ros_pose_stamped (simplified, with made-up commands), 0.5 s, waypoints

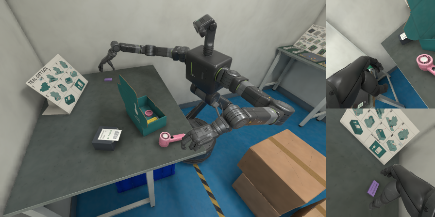R 585 -595 909, -1 1 -100, 94 -35 -1, 95, tips 15 -9 124, 21 100 126, 4 103 125, -13 104 122, -28 102 104. L 547 418 1003, 24 -9 -97, -91 33 -26, 44, tips 15 -17 124, 23 -76 125, 7 -77 125, -10 -40 66, -21 -40 59. Base. Camera 863 650 1569, -42 -60 -68, -83 56 2
right_pose: {position: {x: 0.5855, y: -0.5946, z: 0.9095}, orientation: {x: -0.822, y: -0.570, z: 0.000, w: 0.006}}
right_gripper: {position: 0.0953}
right_thumb: {thumb_x: 0.0151, thumb_y: -0.0090, thumb_z: 0.1239}
right_index: {index_x: 0.0210, index_y: 0.0999, index_z: 0.1261}
right_middle: {middle_x: 0.0043, middle_y: 0.1026, middle_z: 0.1252}
right_ring: {ring_x: -0.0127, ring_y: 0.1036, ring_z: 0.1216}
right_little: {little_x: -0.0284, little_y: 0.1022, little_z: 0.1035}
left_pose: {position: {x: 0.5473, y: 0.4179, z: 1.0033}, orientation: {x: -0.569, y: 0.812, z: -0.107, w: 0.074}}
left_gripper: {position: 0.0443}
left_thumb: {thumb_x: 0.0154, thumb_y: -0.0173, thumb_z: 0.1238}
left_index: {index_x: 0.0233, index_y: -0.0764, index_z: 0.1252}
left_middle: {middle_x: 0.0067, middle_y: -0.0768, middle_z: 0.1249}
left_ring: {ring_x: -0.0096, ring_y: -0.0404, ring_z: 0.0664}
left_little: {little_x: -0.0210, little_y: -0.0396, little_z: 0.0593}
base: {forward: 0.0000, left: 0.0000, turn_left: 0.000}

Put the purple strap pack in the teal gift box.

right_pose: {position: {x: 0.5895, y: -0.6140, z: 0.9077}, orientation: {x: -0.839, y: -0.545, z: 0.000, w: 0.001}}
right_gripper: {position: 0.0960}
right_thumb: {thumb_x: 0.0151, thumb_y: -0.0092, thumb_z: 0.1245}
right_index: {index_x: 0.0211, index_y: 0.1030, index_z: 0.1250}
right_middle: {middle_x: 0.0043, middle_y: 0.1027, middle_z: 0.1251}
right_ring: {ring_x: -0.0127, ring_y: 0.1032, ring_z: 0.1212}
right_little: {little_x: -0.0284, little_y: 0.1023, little_z: 0.1034}
left_pose: {position: {x: 0.5469, y: 0.4177, z: 1.0034}, orientation: {x: -0.569, y: 0.812, z: -0.107, w: 0.074}}
left_thumb: {thumb_x: 0.0155, thumb_y: -0.0173, thumb_z: 0.1238}
left_index: {index_x: 0.0233, index_y: -0.0763, index_z: 0.1252}
left_middle: {middle_x: 0.0066, middle_y: -0.0772, middle_z: 0.1253}
left_ring: {ring_x: -0.0097, ring_y: -0.0405, ring_z: 0.0658}
left_little: {little_x: -0.0208, little_y: -0.0396, little_z: 0.0595}
